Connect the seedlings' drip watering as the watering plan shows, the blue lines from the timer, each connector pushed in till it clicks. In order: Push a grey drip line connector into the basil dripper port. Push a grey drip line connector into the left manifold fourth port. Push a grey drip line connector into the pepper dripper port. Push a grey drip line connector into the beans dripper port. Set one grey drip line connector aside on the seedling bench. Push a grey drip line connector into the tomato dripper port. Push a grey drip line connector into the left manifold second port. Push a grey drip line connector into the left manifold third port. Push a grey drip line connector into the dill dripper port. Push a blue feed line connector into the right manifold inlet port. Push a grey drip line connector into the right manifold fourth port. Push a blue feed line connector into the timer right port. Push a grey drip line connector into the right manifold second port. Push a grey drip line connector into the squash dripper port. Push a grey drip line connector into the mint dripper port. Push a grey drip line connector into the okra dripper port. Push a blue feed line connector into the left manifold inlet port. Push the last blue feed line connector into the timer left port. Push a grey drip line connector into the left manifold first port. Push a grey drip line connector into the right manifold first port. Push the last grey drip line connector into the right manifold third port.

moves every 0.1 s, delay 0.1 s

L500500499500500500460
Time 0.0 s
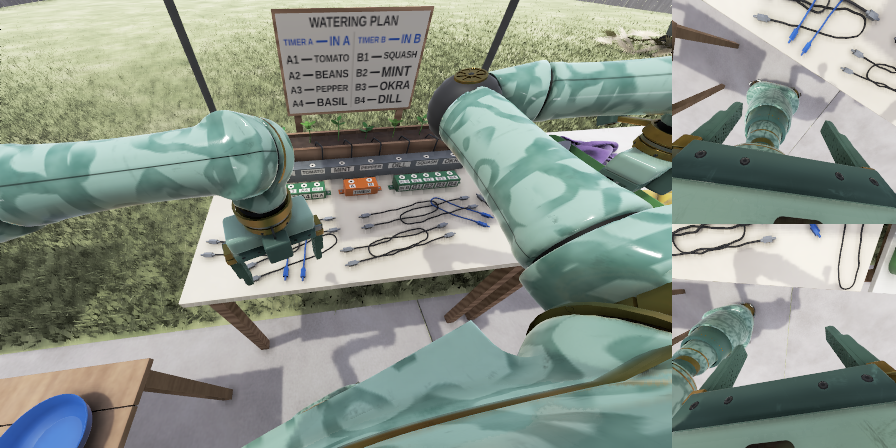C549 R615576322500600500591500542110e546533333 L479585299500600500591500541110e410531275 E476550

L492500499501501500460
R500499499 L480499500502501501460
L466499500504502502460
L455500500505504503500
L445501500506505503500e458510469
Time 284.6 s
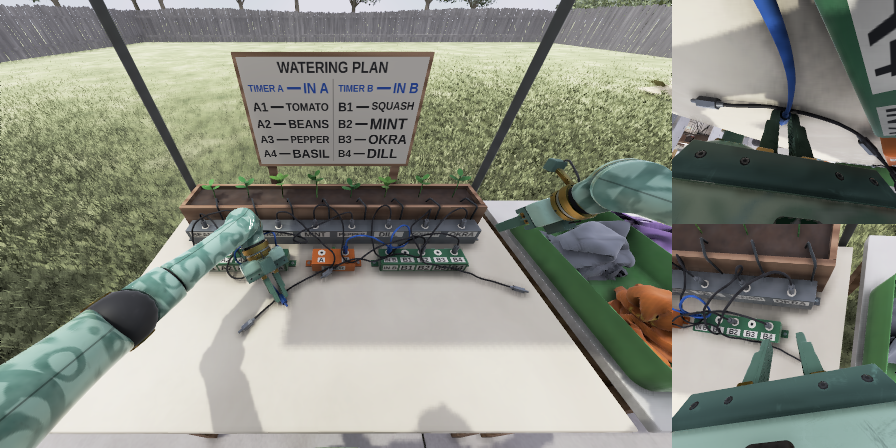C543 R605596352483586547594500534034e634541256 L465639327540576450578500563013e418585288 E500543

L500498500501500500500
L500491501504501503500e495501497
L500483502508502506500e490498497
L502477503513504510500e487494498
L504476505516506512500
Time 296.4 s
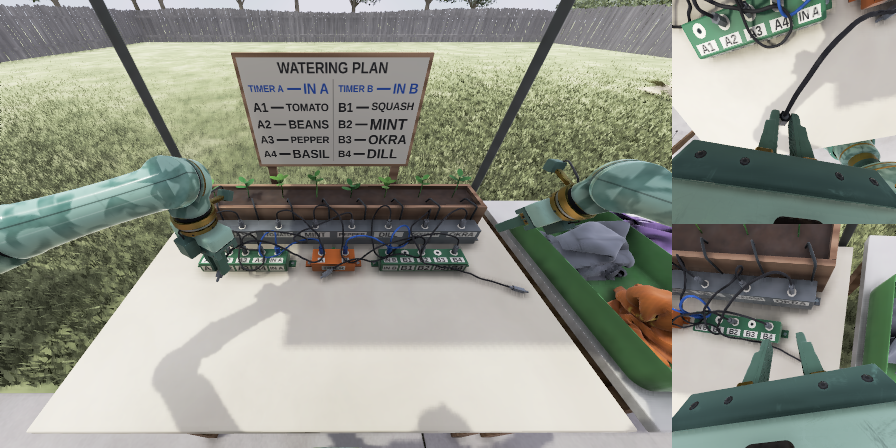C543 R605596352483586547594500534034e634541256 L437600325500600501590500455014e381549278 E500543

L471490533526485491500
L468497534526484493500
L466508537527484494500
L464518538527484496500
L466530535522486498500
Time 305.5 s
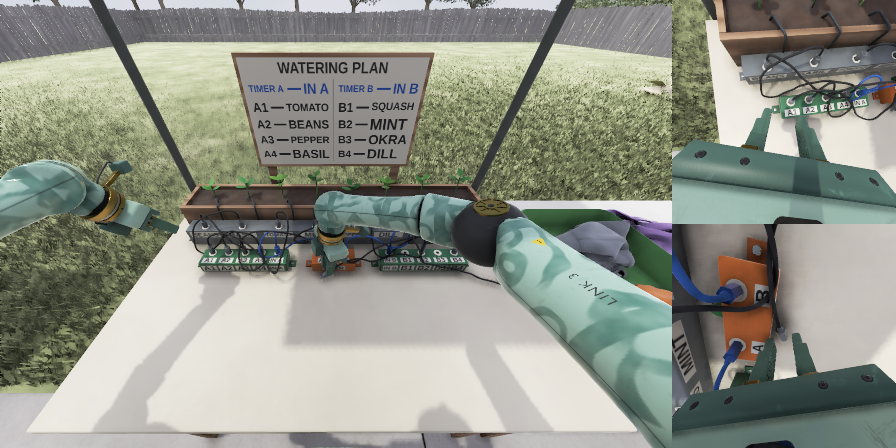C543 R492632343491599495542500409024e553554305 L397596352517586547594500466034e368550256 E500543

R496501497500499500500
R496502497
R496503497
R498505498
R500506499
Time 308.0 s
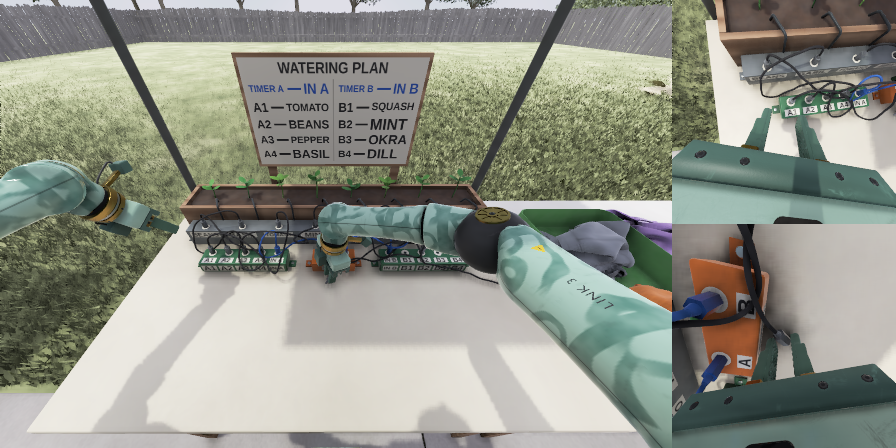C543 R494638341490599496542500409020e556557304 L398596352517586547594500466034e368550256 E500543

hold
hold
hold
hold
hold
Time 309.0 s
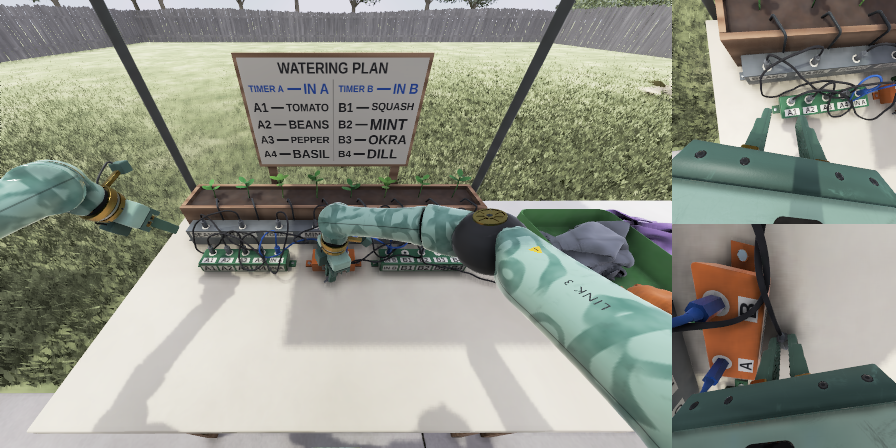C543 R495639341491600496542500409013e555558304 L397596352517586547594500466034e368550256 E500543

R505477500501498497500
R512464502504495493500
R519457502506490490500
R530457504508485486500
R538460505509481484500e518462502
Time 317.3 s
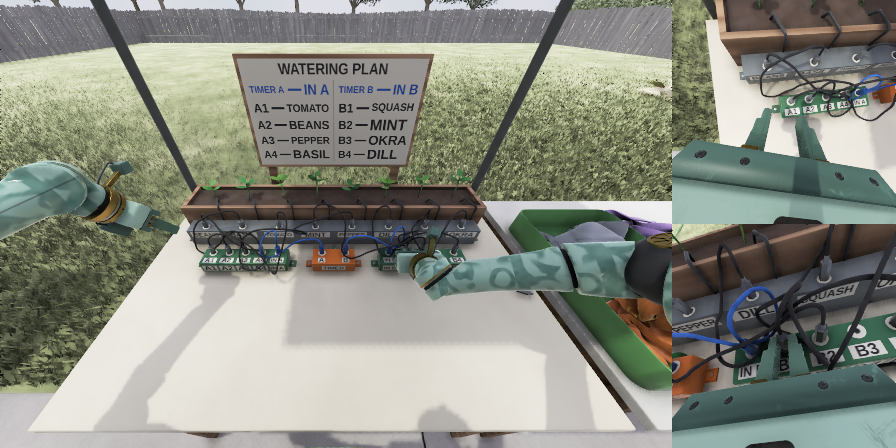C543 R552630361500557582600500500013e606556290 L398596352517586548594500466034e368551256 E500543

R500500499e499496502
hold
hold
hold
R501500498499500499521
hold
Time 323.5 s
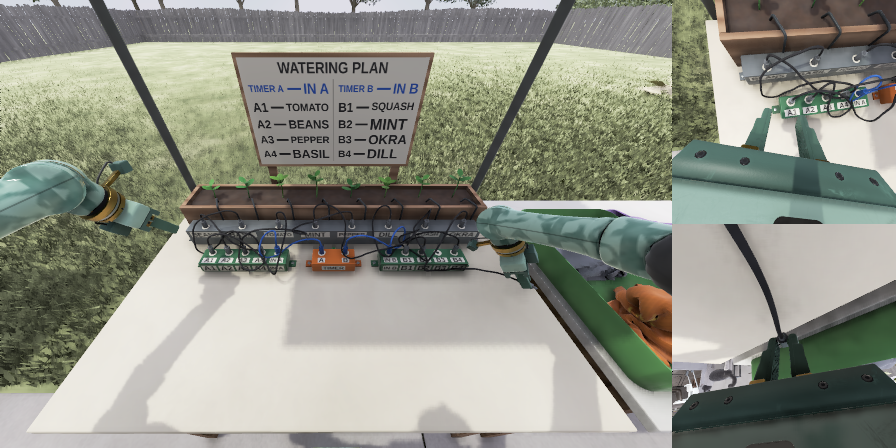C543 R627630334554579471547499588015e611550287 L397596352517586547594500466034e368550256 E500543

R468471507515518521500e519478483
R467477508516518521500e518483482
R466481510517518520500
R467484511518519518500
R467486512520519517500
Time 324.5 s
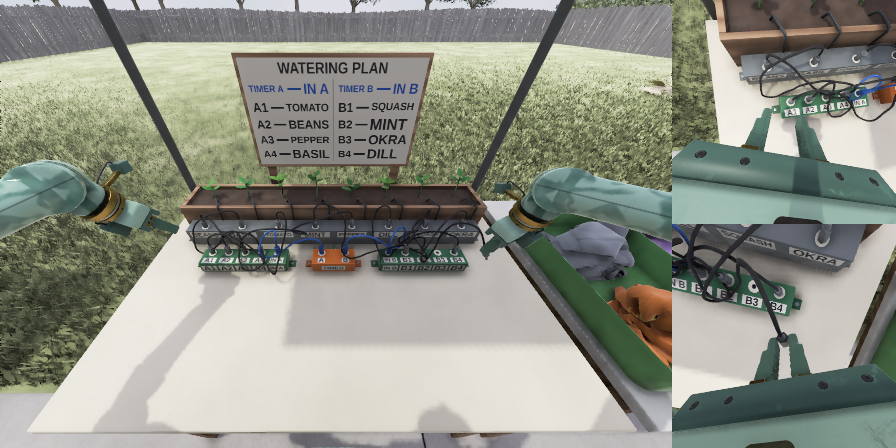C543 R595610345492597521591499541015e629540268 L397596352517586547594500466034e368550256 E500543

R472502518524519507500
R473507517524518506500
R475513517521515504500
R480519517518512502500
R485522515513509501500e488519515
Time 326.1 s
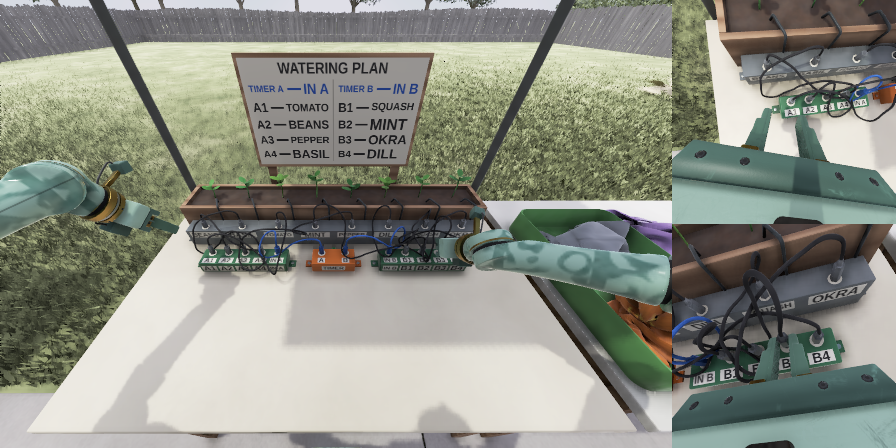C543 R577624360500572569600500500015e623554273 L397596352517586547594500466034e368550256 E500543

R501509500
R500507500
R500507500
R500506500500500500500
hold
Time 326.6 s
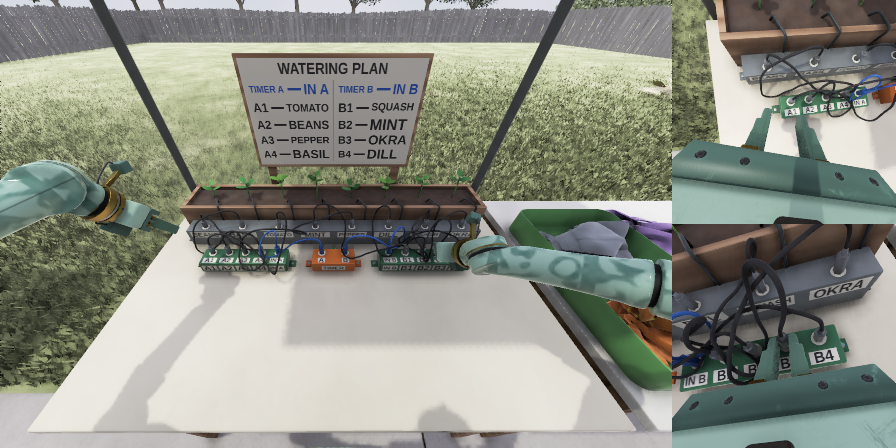C543 R577628361501572570600500500014e622557274 L397596352517586548594500466034e368550256 E500543

hold
R500509500
R500514500
R500517500
R500520499
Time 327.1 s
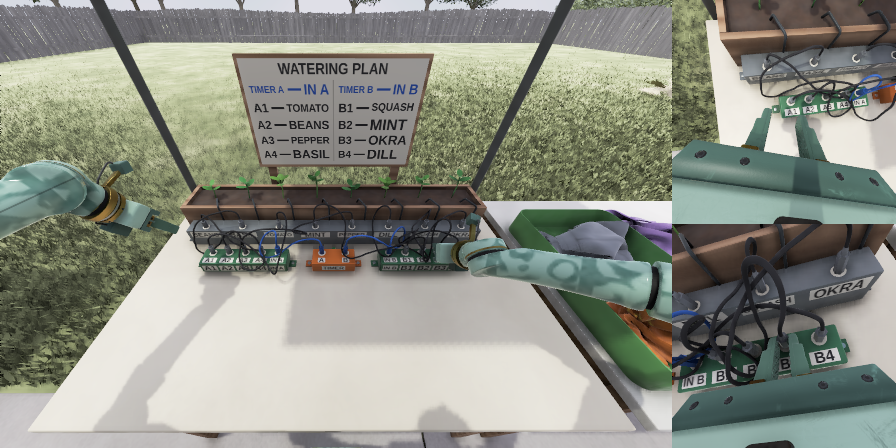C543 R577628361501570571600500499015e622558275 L398596352517586548594500466034e368551257 E500543

hold
hold
R500511499
R500507499
R500504499
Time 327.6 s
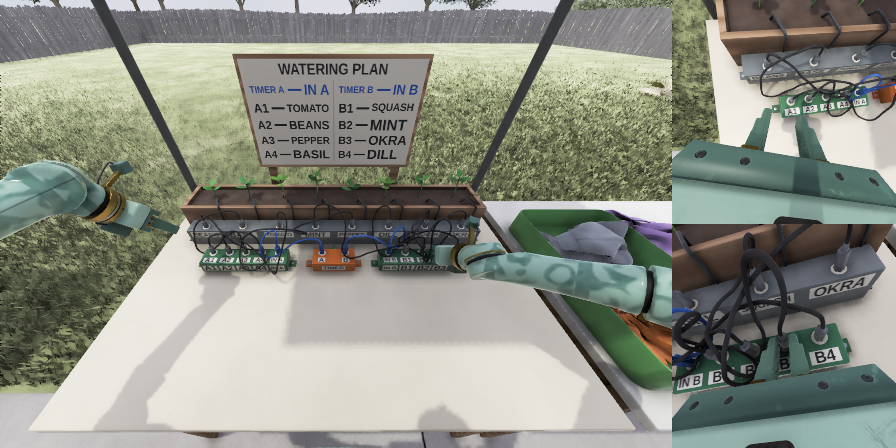C543 R577630361501569572600500499014e622559274 L398596352517586548594500466034e368551257 E500543

R500502499
hold
hold
R500500500500500500500
hold
hold
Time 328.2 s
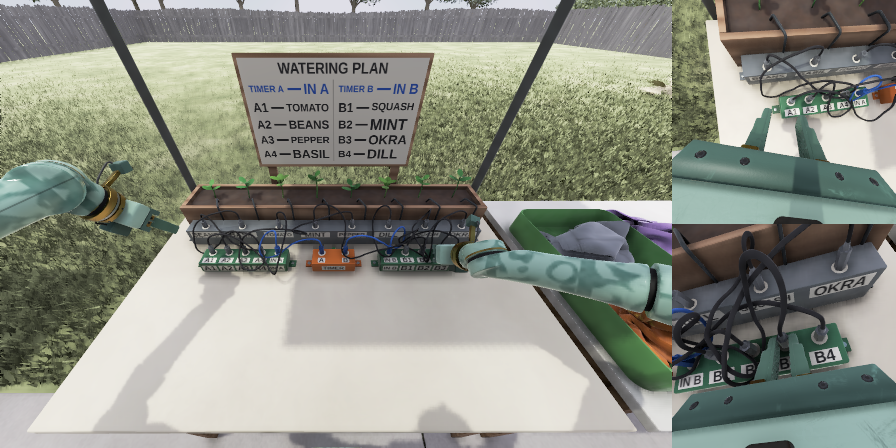C543 R577630361500571571600500499014e622558274 L397596352517586547594500466034e368550256 E500543

hold
R500500500500500500519
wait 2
R500499499
hold
R500496496
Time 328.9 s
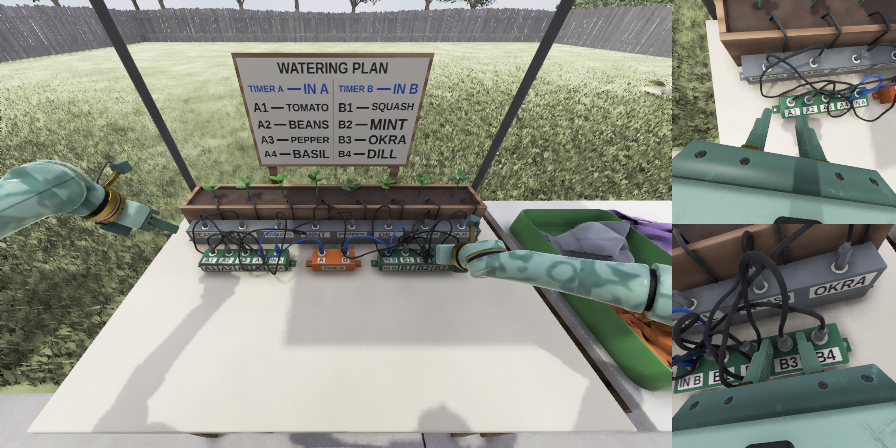C543 R577630361500571571600500499033e622558274 L397596352517586547594500466034e368550256 E500543

R500491492
R500482486
R501474480500499500500
R505464477499498500500
R509454475497497500500
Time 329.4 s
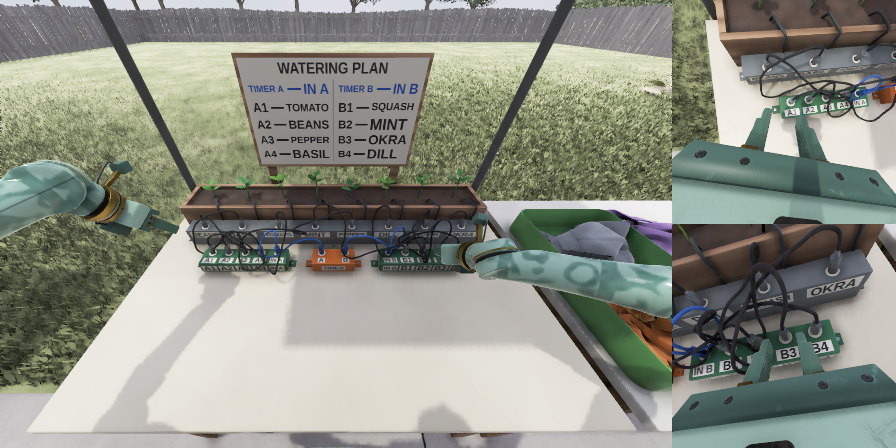C543 R577623355500571571600500500033e626555269 L397596352517586547594500466034e368550256 E500543

R517450478495494500500
R526450484493491499500
R536457494490487499500
R542468502488485498500
R542480509489486498500
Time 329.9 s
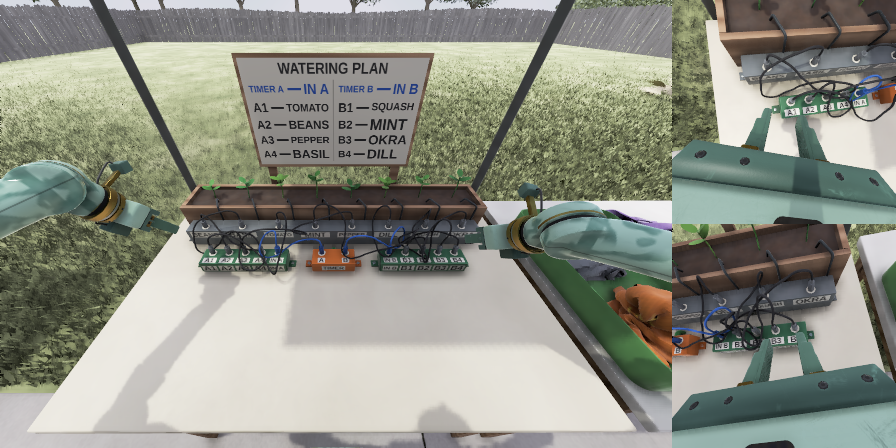C543 R588599346492578563599499513033e635543254 L398596352517586548594500466034e368550256 E500543

R537491512491487498500
R526501511493490499500
R516506510496494499500
R508507506498497499500
hold
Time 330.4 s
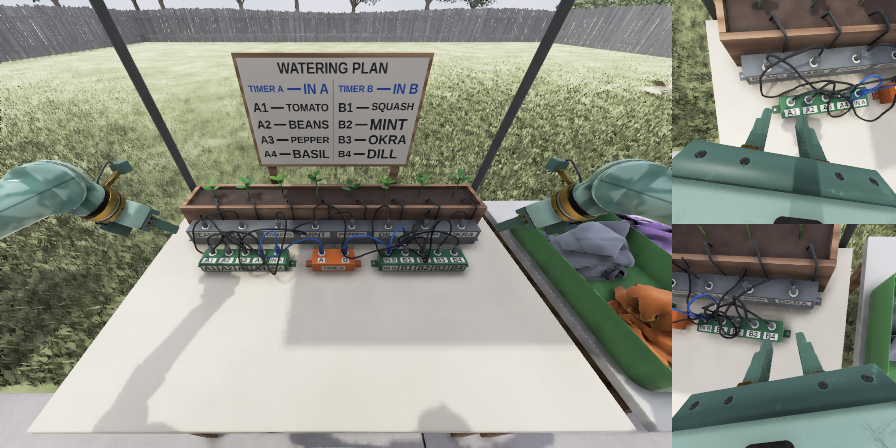C543 R604595351483586548594500534033e635541255 L397596352517586547594500466034e368550256 E500543

hold
hold
hold
hold
hold
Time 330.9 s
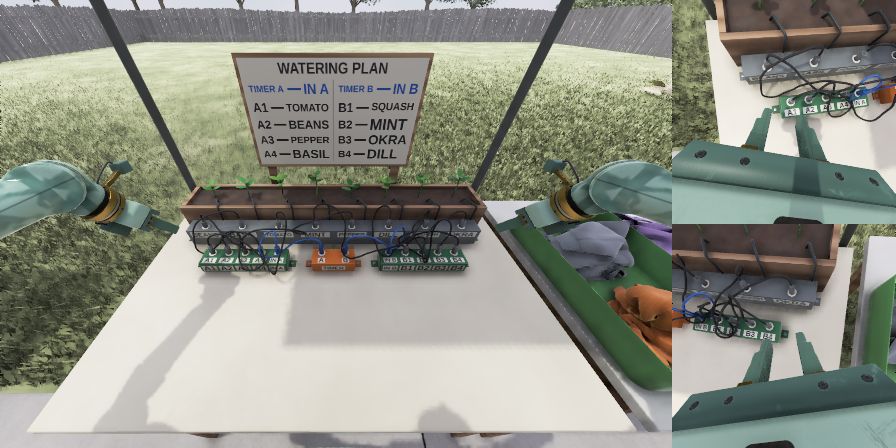C543 R605596352483586547594500535033e634541256 L397596352517586547594500466034e368550256 E500543

hold
hold
hold
hold
hold
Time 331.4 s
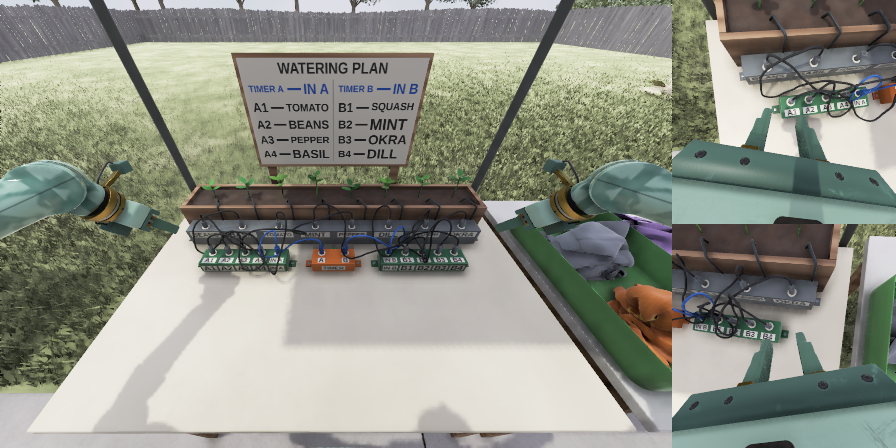C543 R605596352483586547594500535033e634541256 L397596352517586547594500466034e368550256 E500543

done
